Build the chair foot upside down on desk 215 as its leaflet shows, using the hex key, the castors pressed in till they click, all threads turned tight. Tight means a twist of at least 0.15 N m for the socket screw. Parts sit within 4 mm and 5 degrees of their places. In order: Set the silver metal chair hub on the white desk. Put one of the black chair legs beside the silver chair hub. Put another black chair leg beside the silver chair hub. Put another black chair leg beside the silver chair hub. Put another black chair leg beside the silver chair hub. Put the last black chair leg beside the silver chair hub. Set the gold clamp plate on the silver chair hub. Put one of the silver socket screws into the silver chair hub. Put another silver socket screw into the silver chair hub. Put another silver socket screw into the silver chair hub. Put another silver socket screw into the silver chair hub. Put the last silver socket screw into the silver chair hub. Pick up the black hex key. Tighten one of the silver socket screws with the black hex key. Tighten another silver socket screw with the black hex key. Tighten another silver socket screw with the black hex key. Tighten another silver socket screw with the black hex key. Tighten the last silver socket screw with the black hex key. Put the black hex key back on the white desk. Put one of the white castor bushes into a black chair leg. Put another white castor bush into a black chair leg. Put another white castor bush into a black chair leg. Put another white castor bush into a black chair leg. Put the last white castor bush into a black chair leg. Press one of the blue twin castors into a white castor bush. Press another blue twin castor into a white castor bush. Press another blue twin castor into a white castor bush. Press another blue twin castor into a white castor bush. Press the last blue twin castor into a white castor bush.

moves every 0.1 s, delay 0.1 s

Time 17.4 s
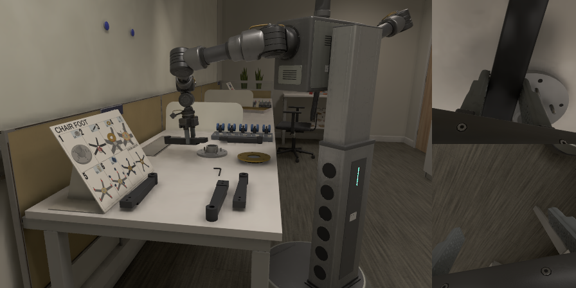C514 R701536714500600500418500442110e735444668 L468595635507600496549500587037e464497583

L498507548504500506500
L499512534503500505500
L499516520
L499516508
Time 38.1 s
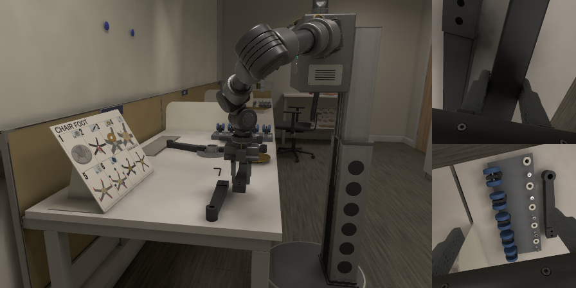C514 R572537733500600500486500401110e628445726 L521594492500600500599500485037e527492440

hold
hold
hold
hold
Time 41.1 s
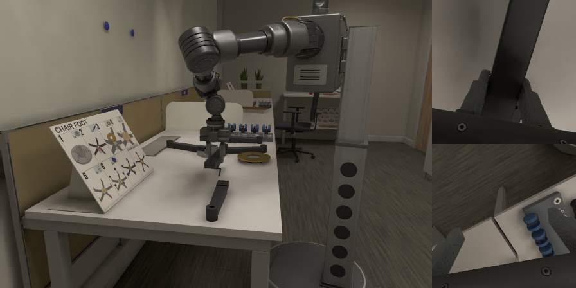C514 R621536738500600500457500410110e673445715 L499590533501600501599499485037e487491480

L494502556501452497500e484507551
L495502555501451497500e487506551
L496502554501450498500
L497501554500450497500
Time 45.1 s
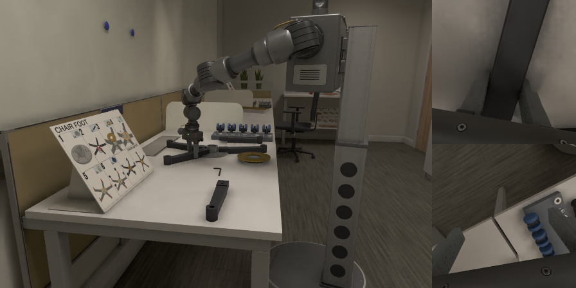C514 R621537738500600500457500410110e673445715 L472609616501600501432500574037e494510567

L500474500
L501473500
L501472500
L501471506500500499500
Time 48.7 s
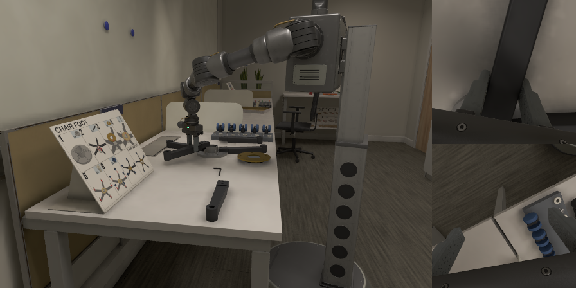C514 R621537738500600500457500410110e673445715 L472599616502600502432500574037e490505563

L505480522502500498500
L509482541504500495500
L511489546504500495500
L509497537503500497500
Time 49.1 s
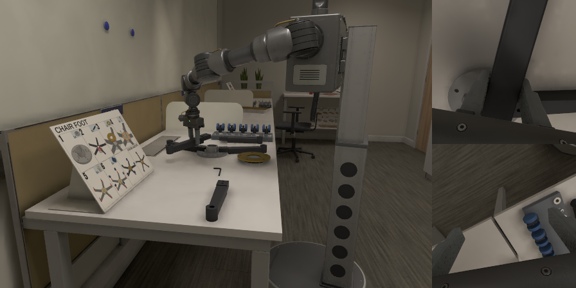C514 R621536738500600500457500410110e673445715 L474592625506600505432500574037e491501568

L505501521502500499500
hold
hold
hold
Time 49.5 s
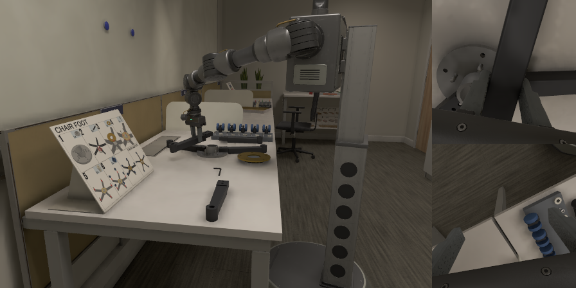C514 R621537738500600500457500410110e673445715 L476593633508599508432500574037e499501578

hold
L498501488498500502500
L495503474496500504500
L490507460494500506500
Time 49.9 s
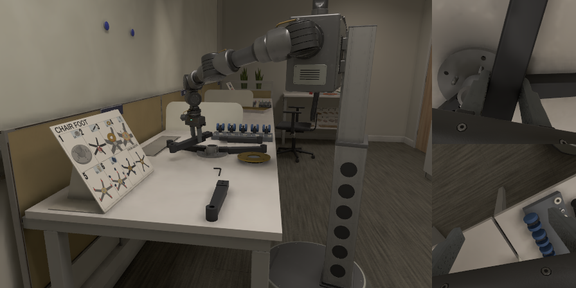C514 R621537738500600500457500410110e673445715 L476593630507600506432500574037e498502577

L490510457494500507500
L492515465495500505500
L496517479497500503500
L498515492
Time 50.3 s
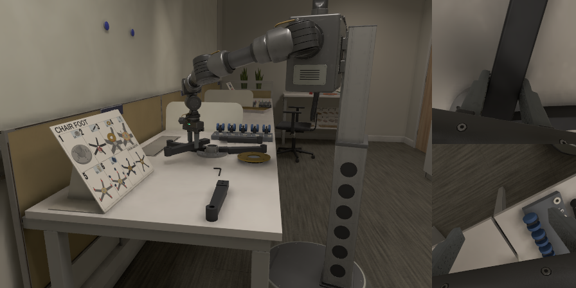C514 R621536738500600500457500410110e673445715 L472598616500600500432500574037e491504565

L499512498499500501500
L500510500
L501510500
L500511499
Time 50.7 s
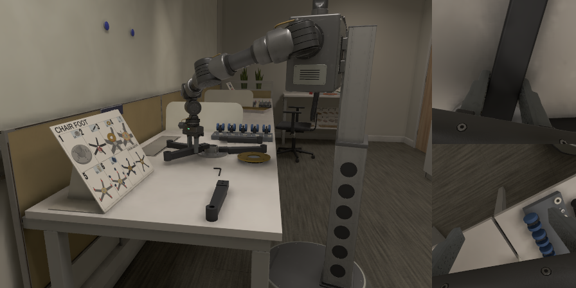C514 R621537738500600500457500410110e673445715 L472603615499600499432500574037e492507565

L500512499
L500510500499500501500
L500508500
hold
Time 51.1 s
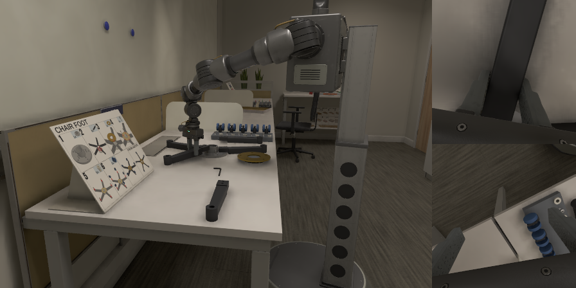C514 R621537738500600500457500410110e673445715 L472605615499600500432500574037e493509566

hold
hold
L500500499
L500493499e496492499
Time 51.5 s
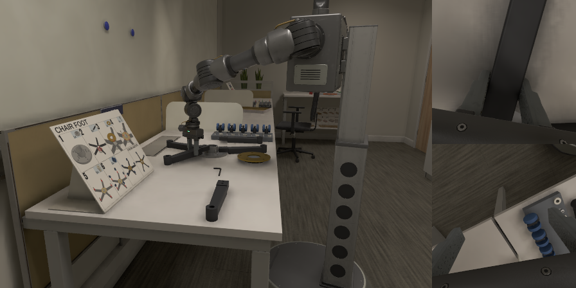C514 R621537738500600500457500410110e673445715 L472605615499600499432500574037e493509566

L500488500496500504500e498488504
L499485501495500505500
L500490501496500505500
L500497500
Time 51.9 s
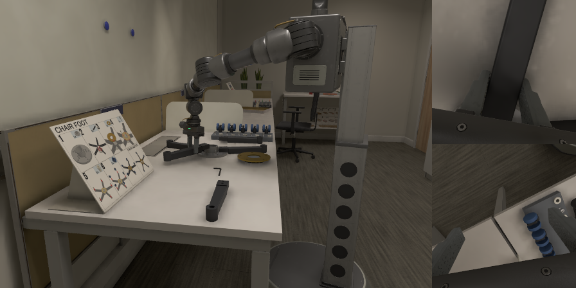C514 R621537738500600500457500410110e673445715 L472602615495600495432500574037e493506567

L500503499
L499506499
L500507499
L501508500
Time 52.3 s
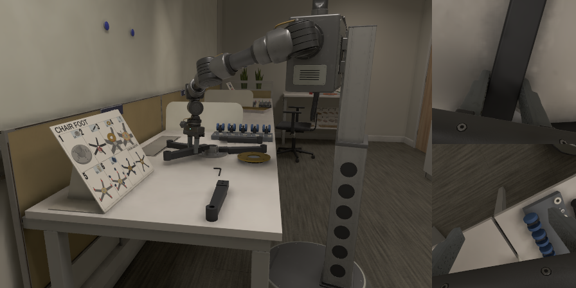C514 R621537738500600500457500410110e673445715 L471603615494600494432500574037e493506568

L501510500
L500512499
L500511499
L500507499
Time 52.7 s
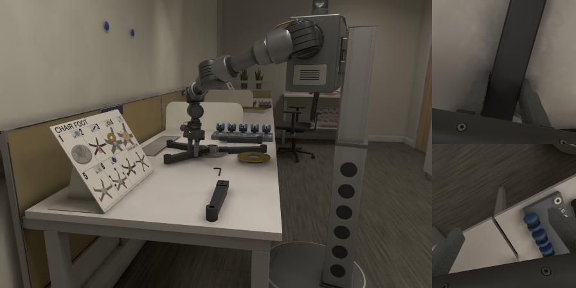C514 R621537738500600500457500410110e673445715 L472608615494600494432500573037e495509570

L500503499
hold
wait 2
L501501500501501499513
hold
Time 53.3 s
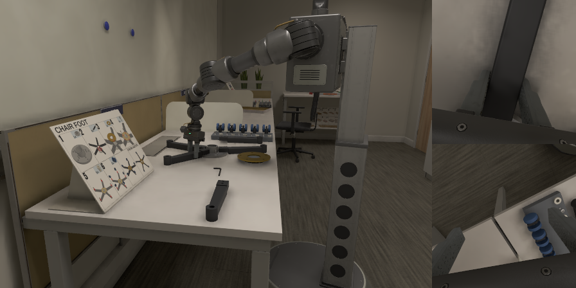C514 R621537738500600500457500410110e673445715 L472609615493600494432500573037e496510571

hold
hold
L499498499500500500500
L499486500
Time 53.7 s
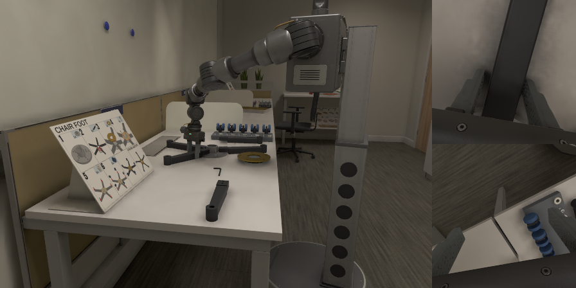C514 R621537738500600500457500410110e673445715 L472609615494600495433500574050e496510570

L499472498500499500506
L498465490501498500500
L496468477501496500500
L493477456501493499500
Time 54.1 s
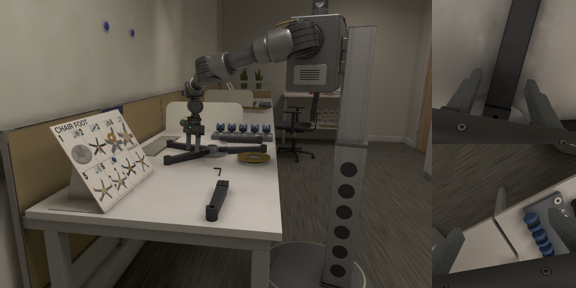C514 R621537738500600500457500410110e673445715 L471599613493600495431499573056e492505566

L491485440501490499500e472485435
L494492427501488499500e475487426
L498496425502488499500e481489424
L504498423501488498500
